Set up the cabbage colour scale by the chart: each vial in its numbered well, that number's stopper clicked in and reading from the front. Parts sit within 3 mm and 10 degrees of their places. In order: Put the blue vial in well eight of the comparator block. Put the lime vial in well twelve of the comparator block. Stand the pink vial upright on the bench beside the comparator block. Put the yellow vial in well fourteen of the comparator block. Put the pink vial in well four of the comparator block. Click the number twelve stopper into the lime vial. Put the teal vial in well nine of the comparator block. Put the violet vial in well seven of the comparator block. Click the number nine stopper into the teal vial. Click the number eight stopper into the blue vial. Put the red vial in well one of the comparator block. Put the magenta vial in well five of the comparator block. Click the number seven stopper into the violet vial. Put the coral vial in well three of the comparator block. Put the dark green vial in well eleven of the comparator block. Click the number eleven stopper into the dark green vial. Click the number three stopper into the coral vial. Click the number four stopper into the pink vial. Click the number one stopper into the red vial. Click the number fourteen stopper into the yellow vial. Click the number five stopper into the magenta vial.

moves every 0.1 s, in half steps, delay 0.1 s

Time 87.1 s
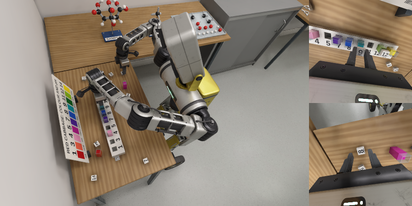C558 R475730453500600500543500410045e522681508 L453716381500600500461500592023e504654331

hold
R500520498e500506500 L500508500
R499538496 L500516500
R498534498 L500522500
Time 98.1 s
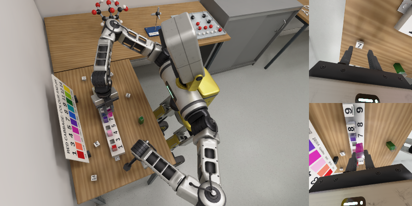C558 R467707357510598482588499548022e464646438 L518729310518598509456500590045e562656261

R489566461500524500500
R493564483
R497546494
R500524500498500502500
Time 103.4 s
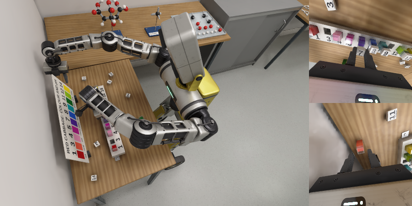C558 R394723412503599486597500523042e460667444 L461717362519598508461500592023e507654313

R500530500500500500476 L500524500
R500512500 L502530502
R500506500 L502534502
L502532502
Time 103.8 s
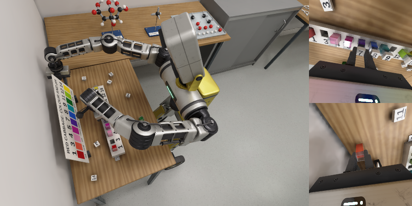C558 R394729412503599486597500523022e459669444 L461721362519598508461500592023e506656313

L504530501
L502518502
R498504500 L500504500
R498498500 L500500500
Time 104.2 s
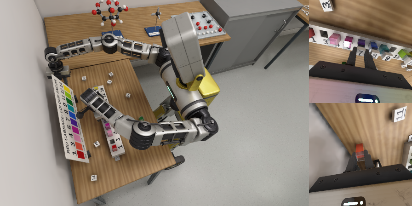C558 R394729412503599486597500523022e460669444 L461721362519598508461500592023e506656313

R500486500 L500500500500500500510
R500450500 L500498500e502490502
R500416500 L500496500
R500396500 L500488502
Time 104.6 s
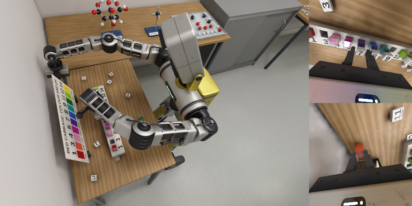C558 R394722412503599487597500523022e460665444 L461721362519598508461500592033e506655313

R502392500 L500480500
R504390497500498500500 L504452499500498500500
R509394496500494500500 L510428500500490500509
R530404488500478500500 L529438505500470500500
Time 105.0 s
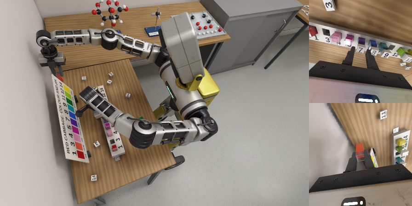C558 R395696411503599486597500525022e461656438 L462711362519598509458500591038e508650313

R552418482500460500500 L548466505500448500500
R569450477500446500500 L563486508500434500500e541452449
R580480473500436500500 L569496507500426500500e546448455
R589496467500428500500 L575500508500418500500e553446457
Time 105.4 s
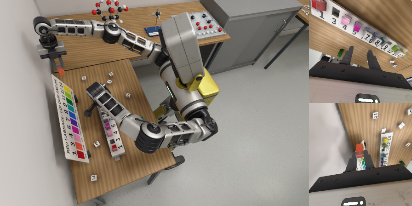C558 R408685407507599489582500558022e465648448 L474707363513598516423500564042e516640303

R600500459500416498500 L583500509502408500500e562440464
R609500451500408498500 L589502508502400498500e571428478
R608502447500406498500 L593506507502398498500
R601500444500406498500 L591522507500400498500
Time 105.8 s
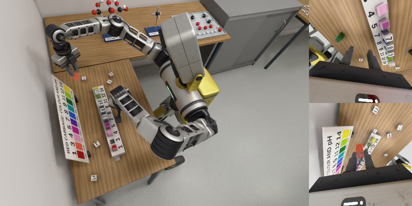C558 R427685399512599495538500592022e467647454 L490707365501598521400499508042e531625299

R594500437500404498500 L587548506500404498500e560422560
R587502431500404500500 L574560504500418498500e543432588
R579502424500406500500 L551552502502442500500e526452585
R574500417500406500500e497482431 L529534501502466500500
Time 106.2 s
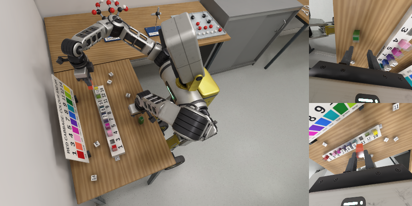C558 R447685385512599505469499595022e466646446 L506716366489598517415500448042e541612314

R567502412500406498500e503476420 L512516500
R560502407500406498500e512472410
R554504400500406500500e514484402 L500500500
R549518395498406500500e513502396
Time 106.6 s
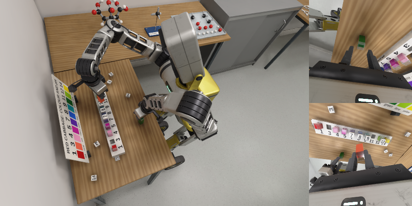C558 R462685363506599513411499546022e467641427 L509720366487598517420500439042e541610318

R544546390498406500500
R537574393498410500500
R532594400500418500500
R526604420500436500500
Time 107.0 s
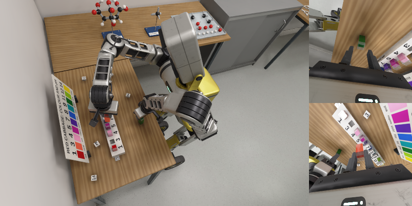C558 R470699341497599515402500482022e470648405 L509720366487598517420500440042e541610318

R516606446498456500500
R507592470498476500500
R500566490
R500538498498498500500
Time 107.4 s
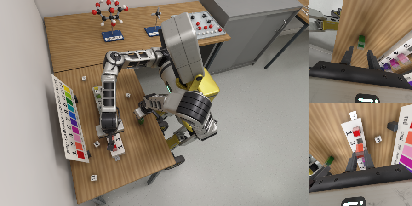C558 R473718333494599513408500461022e471658398 L509720366487598517420500440042e541610318

hold
hold
hold
R498506500
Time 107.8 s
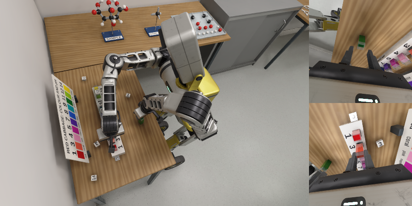C558 R473720333494599513408500461022e470659398 L509720366487598517420500440042e541610318

R498514500
R498524500
R500528500
R500528502
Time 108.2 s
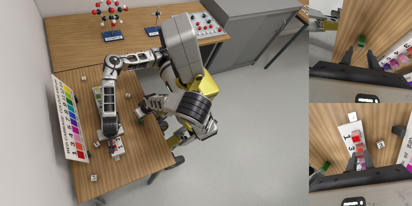C558 R473724333494599513408500461022e470661398 L509720366487598517420500440042e541610318

R500524502
R498514502
R498506500502500500513
hold
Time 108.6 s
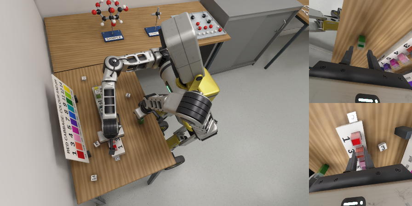C558 R473727333495599513408500461022e470663398 L509720366487598517420500440042e541610318

R498500500 L500506500
R498494502 L500530500
R500482502 L500552500
R500456500 L500548500
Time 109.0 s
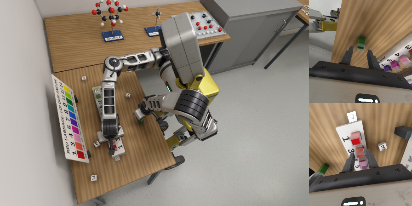C558 R473725333495599513408500461035e470662398 L509725366487598517420500440042e538611323

R500438500 L500530500500502500476
R494450511 L500514500
R486476525498502500510
R471494550
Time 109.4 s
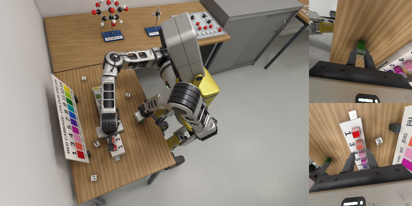C558 R471716336494599512408500462045e469657401 L509729366488598517420500440022e535612327

R459498573498502498500
R448500591497502496500e468490598
R444500600496502499500e471494607
R442500605498504498500e478502610 L500496500
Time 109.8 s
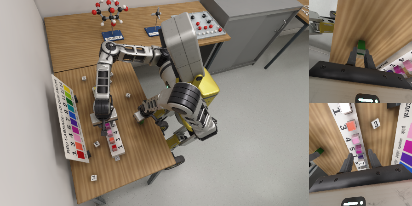C558 R461715354495599510407499463045e463656420 L509729366488598517420500440022e535612327

R442500605498504498500e486508610 L498484500
R442500605498502498500e496506607 L487450505
R442500605496502499500e504506605 L472416511500502500500
R442500605498504498500 L445398523500506500500
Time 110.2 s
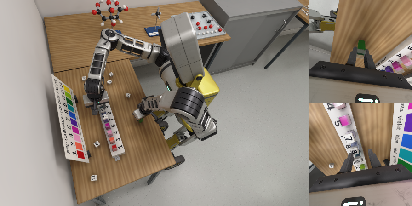C558 R447715379497600507406499466045e461657444 L505717367488598517419500441022e539612317

R440500605498504498500 L421398533500510500500
R440502605498504498500 L404418541500512500500
R443502606496502499500 L394444544500512500500
R443500606496502499500 L390472545500512500500
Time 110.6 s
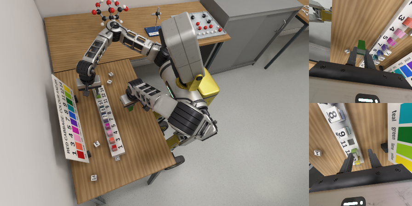C558 R436716398498600504405500468045e465661463 L487702375489598518415500447022e532617313

R440500605498504498500 L389490547500512500500
R440508603498504498500e526510552 L389500547500512502500e432554560
R442518603498504498500e525512546 L390504545500512502500e437560565
R447542596498502500500e521520537 L396520542500512502500e441568564
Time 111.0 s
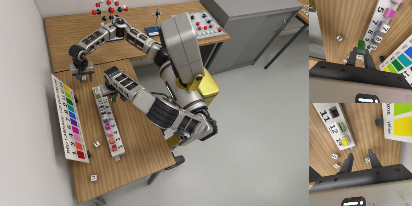C558 R424717421500600502405500470045e471664475 L464701385492598519410501456022e517629324

R455566584498502500500 L407538538500510502500
R467564561498502500500 L432566527500508502500e454580545
R479544539 L456582516e464576523
R491520516 L479574506e477554506
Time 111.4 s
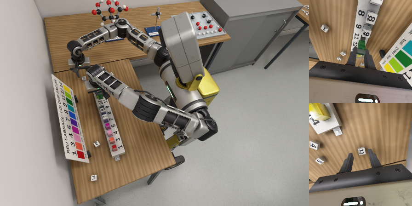C558 R417729434500600500404500471045e473669479 L449713391493598520408501461022e507646334

R497506505500500500500 L493550503e487532498
R500500500 L500524500498500502500e495516495
hold
hold
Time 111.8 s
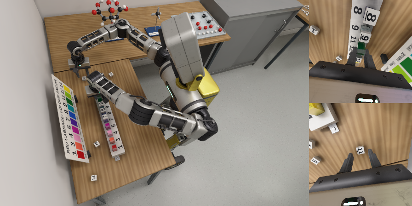C558 R416730435500600500404500471045e473669479 L448720391492598519408500461022e505650334

hold
L500506502
L498514502
L500524502
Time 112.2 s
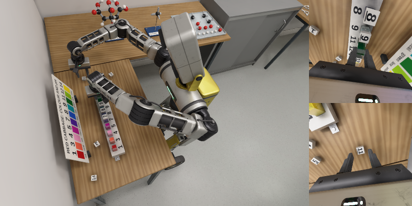C558 R416730435500600500404500471045e473669479 L448721391492598519408500461022e505651334

R500504500 L500530500
R500520498 L500530500e493524493
R500536498 L500522500e492524491
R500532498 L500512500e497512494
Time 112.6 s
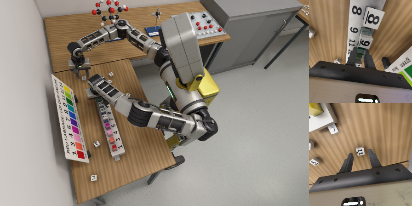C558 R416735435500600500404500471045e473670479 L448727391492598519408500461022e504655333

R500520500500500500468 L500506500500500500512
R500508500
R500506500 L500498500
L500490500
